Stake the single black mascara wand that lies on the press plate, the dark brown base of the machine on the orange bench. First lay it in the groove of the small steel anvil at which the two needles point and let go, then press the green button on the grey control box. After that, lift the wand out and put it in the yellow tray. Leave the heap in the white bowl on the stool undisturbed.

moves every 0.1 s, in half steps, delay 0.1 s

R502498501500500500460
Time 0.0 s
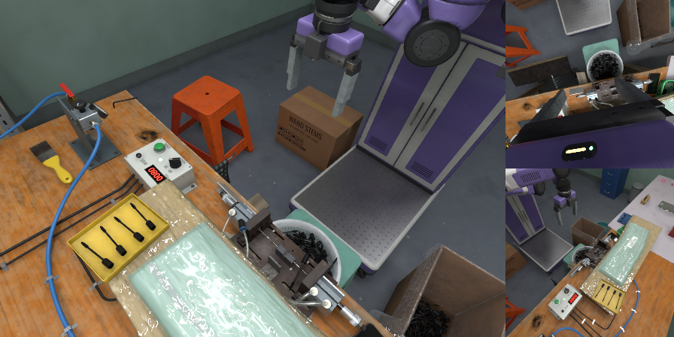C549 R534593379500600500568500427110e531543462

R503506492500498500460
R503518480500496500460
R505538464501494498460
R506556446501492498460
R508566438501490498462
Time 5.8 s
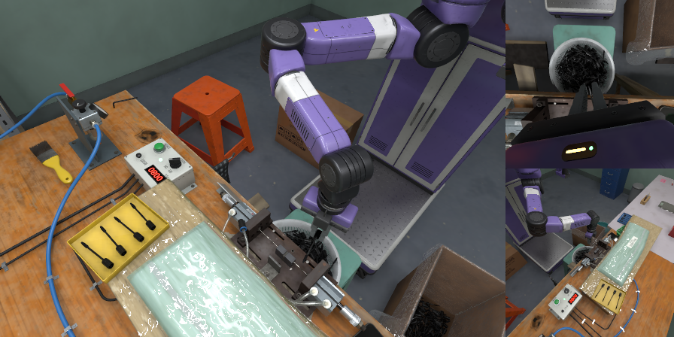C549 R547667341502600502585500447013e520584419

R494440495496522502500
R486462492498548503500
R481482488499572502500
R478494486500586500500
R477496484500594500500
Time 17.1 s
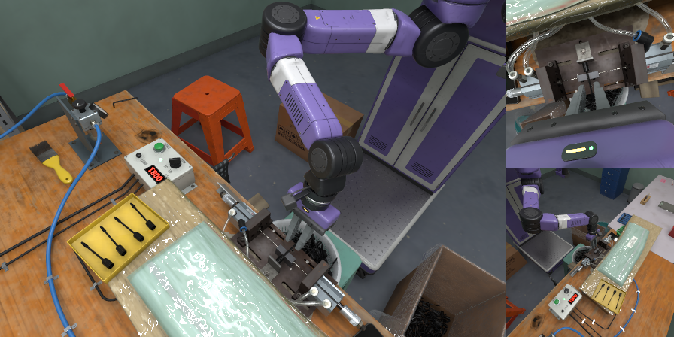C549 R530664333485598486432500573020e519578423

R500520500
R502518501
R502514501
R500508500
hold
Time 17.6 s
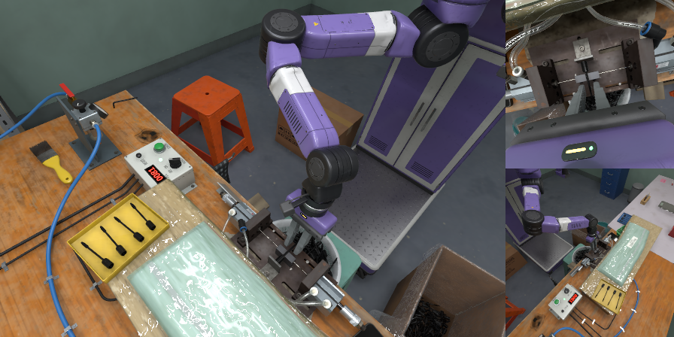C549 R530671333485598486432500573020e519582423

hold
R502496501500500500480
hold
hold
hold
hold
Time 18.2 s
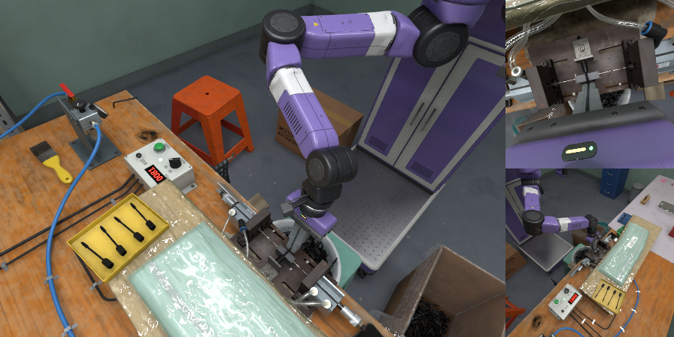C549 R530671333485598486432500573003e519582423

hold
R502482501
R502462501
R499442502
R499424502
R500410500
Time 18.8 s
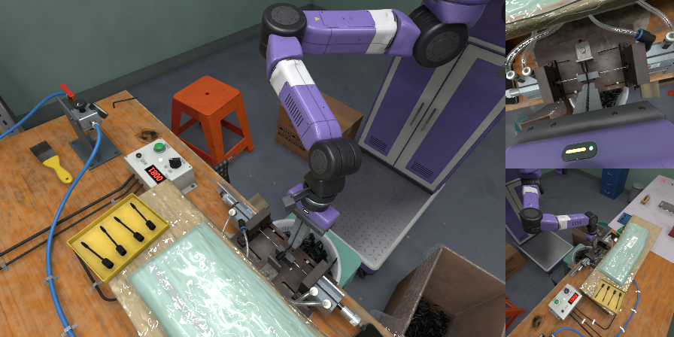C549 R530664334485598486432500573003e519577424

R500406500
R487414500500506500500
R470430502498514499500
R448456503495524496500
R425478503494534495500
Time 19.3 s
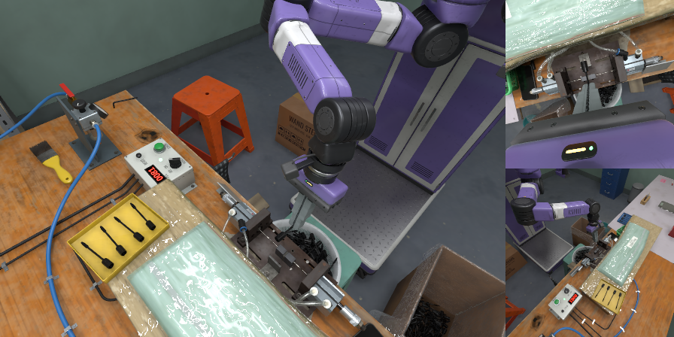C549 R528642333485598486434501575003e520564426

R411492504492540497500
R404496504491544498500
R401498504491546498500
R401498504490546500500
R402498506489546501500
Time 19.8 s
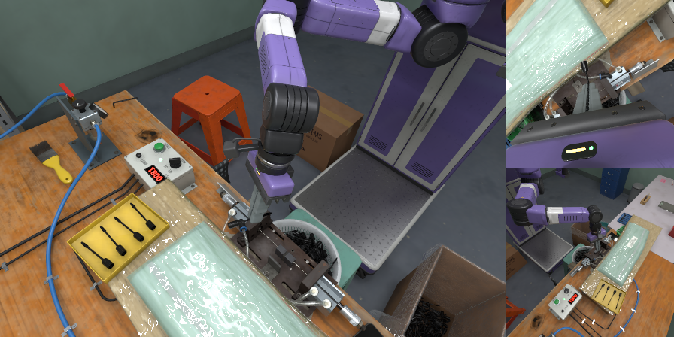C549 R502638335483597485470509595003e520566430

R401498507489546501500
R400496506490546503500
R401496504490546503500
R401496504492546504500
R399496503491544505500
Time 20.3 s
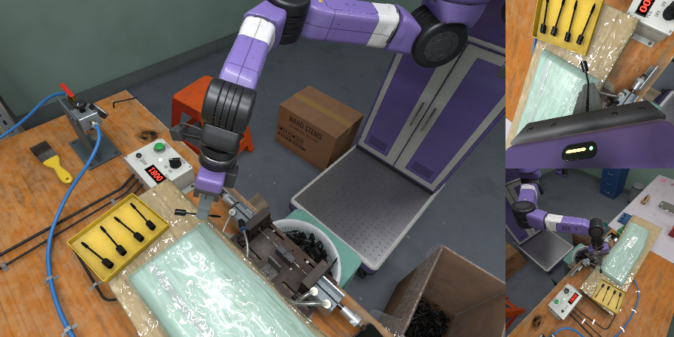C549 R473638336476596485514519597003e519569427

R401496504490544507500
R401496507491546508500
R408496505494542508500
R419498503495536506500
R442502503497526508500
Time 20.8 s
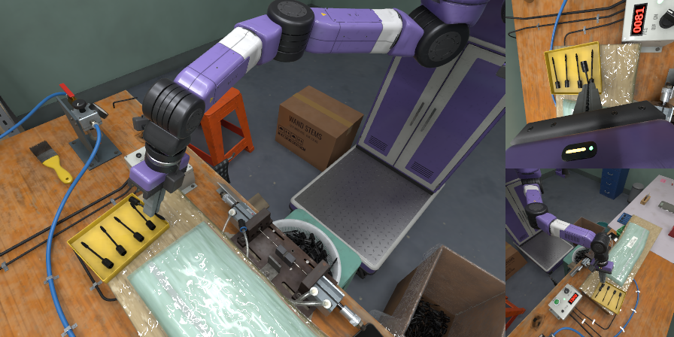C549 R446638338467594489552527581003e521573412

R464508500498516506500
R483514499499508504500
R496516499
R500512500
R503506500500500500500
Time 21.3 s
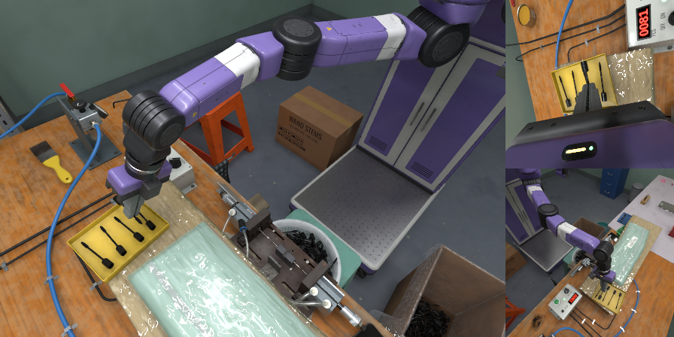C549 R436642338462592493562531572003e524577402

hold
hold
hold
R499508502
R499518502
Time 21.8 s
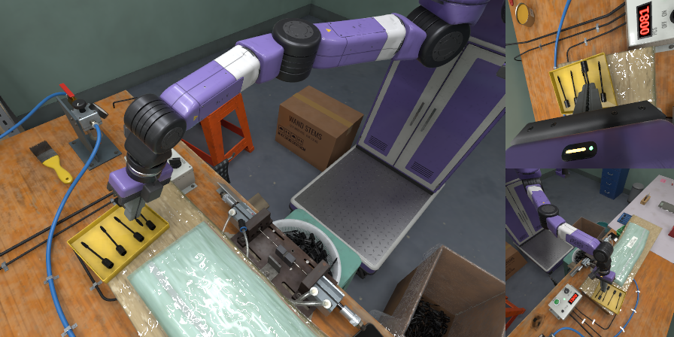C549 R436643338462592493562531572003e524577402

R500522500
R502520501
R502516501
R500512500500500500510
R500506500500500500506
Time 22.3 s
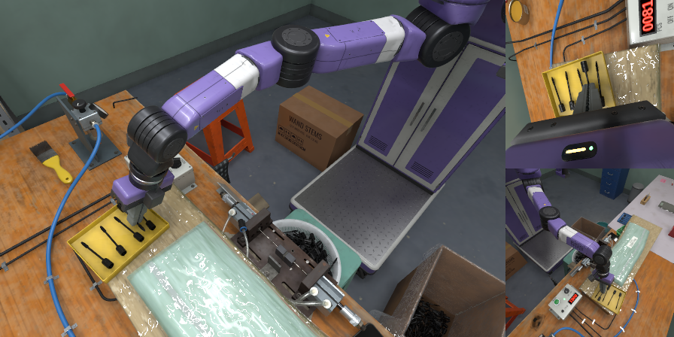C549 R436649339463592493562531572003e524581402

hold
R502496501
hold
hold
R502478501
R502458501
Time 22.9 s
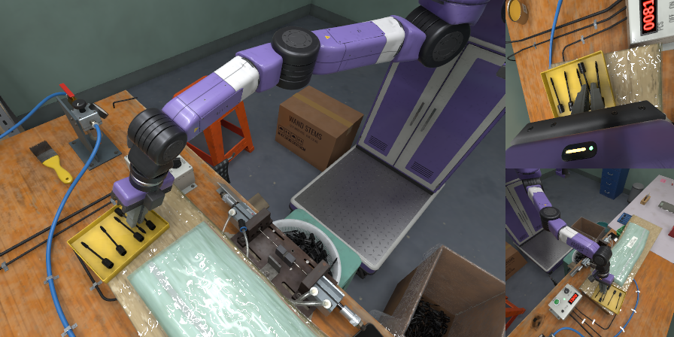C549 R436650338463592493562531572007e524581401

R508434503
R517418508500500500540
R534418518498500499540
R549430528498500499540
R545448527500500500534
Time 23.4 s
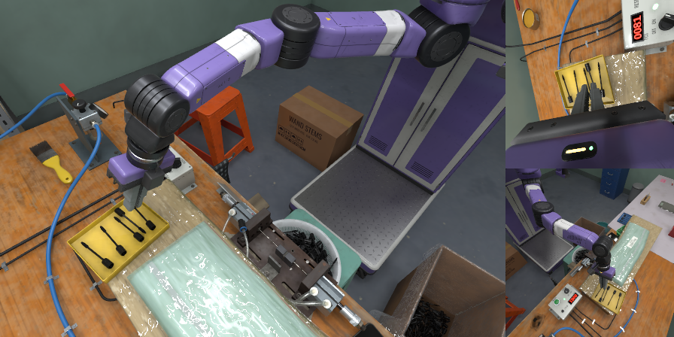C549 R440633340462592492562531572016e522571410

R532464517
R518482509
hold
hold
hold
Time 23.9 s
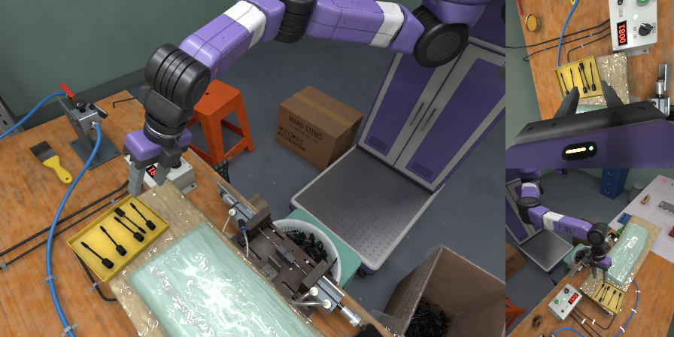C549 R447625344462592492562531572050e521564420

hold
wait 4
R502496497
hold
hold
hold
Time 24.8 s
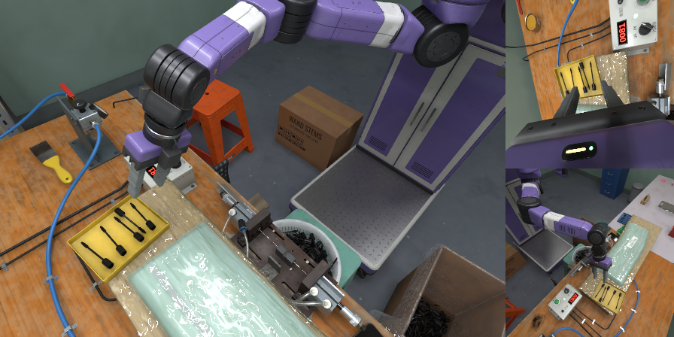C549 R447625344463592492562531572050e521564420

R502498501
hold
hold
R502496501
hold
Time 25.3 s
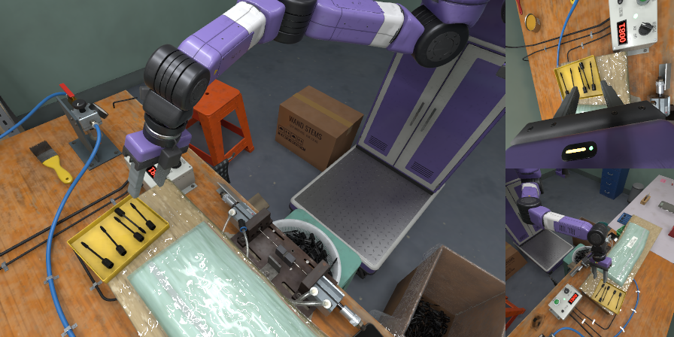C549 R447625344463592492562531572050e521565420

hold
hold
hold
hold
hold
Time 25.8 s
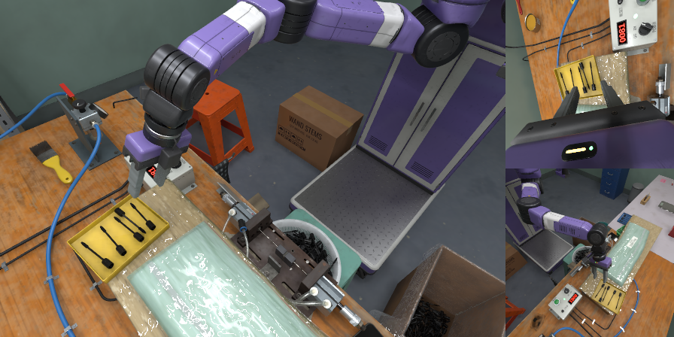C549 R447625344463592492562531572050e521564420

done
